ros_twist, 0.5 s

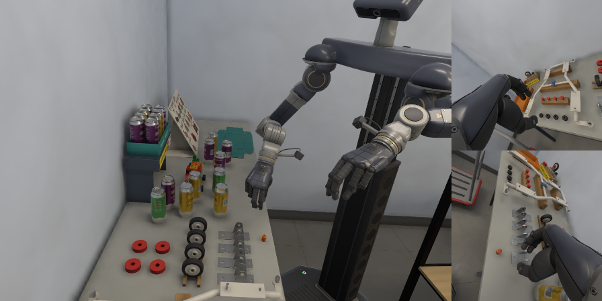R 436 -51 958, -4 -2 -100, 87 50 -4, 27, tips 15 26 124, 24 68 125, 6 68 125, -10 40 66, -22 39 60. L 493 270 1193, 37 0 -93, -93 0 -37, 41, tips 15 -19 124, 24 -75 126, 7 -75 126, -10 -40 66, -21 -39 60. Base. Camera 1070 632 1568, -52 -75 -42, -84 54 6

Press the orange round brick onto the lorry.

right_twist: {linear: {x: -0.008, y: 0.073, z: -0.137}, angular: {x: 0.03, y: -0.05, z: -0.20}}
right_gripper: {position: 0.028}
right_thumb: {thumb_x: 0.000, thumb_y: 0.000, thumb_z: 0.000}
right_index: {index_x: 0.000, index_y: 0.000, index_z: 0.000}
right_middle: {middle_x: 0.000, middle_y: 0.000, middle_z: 0.000}
right_ring: {ring_x: 0.000, ring_y: 0.000, ring_z: 0.000}
right_little: {little_x: 0.000, little_y: 0.000, little_z: 0.000}
left_twist: {linear: {x: 0.000, y: 0.001, z: 0.000}, angular: {x: 0.00, y: 0.00, z: 0.00}}
left_gripper: {position: 0.042}
left_thumb: {thumb_x: 0.000, thumb_y: 0.000, thumb_z: 0.000}
left_index: {index_x: 0.000, index_y: 0.000, index_z: 0.000}
left_middle: {middle_x: 0.000, middle_y: 0.000, middle_z: 0.000}
left_ring: {ring_x: 0.000, ring_y: 0.000, ring_z: 0.000}
left_little: {little_x: 0.000, little_y: 0.000, little_z: 0.000}
cmd_vel: {linear: {x: 0.000, y: 0.000}, angular: {z: 0.000}}
